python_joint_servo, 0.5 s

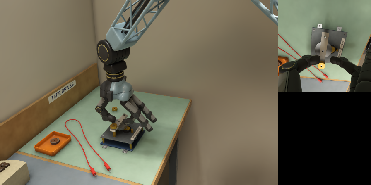R joints -28 46 -36 103 36 44 150, 723 17 79, -1 -1 -100, -100 -5 1, 28, tips 0 -24 156, 30 125 157, 0 26 160, -30 124 157. Torso joints 549. Camera 361 792 610, 31 -85 -43, -94 -33 -2
arm.servo_j([-0.491, 0.797, -0.631, 1.796, 0.634, 0.772, 2.620])
arm.gripper.move(0.028)
arm.move_thumb(0.000, -0.024, 0.156)
arm.move_index(0.030, 0.125, 0.157)
arm.move_middle(0.000, 0.026, 0.160)
arm.move_ring(-0.030, 0.124, 0.157)
torso.move(0.549)

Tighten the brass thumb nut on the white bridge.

arm.servo_j([-0.401, 0.749, -0.459, 1.775, 0.455, 0.731, 2.033])
arm.gripper.move(0.032)
arm.move_thumb(0.000, -0.028, 0.158)
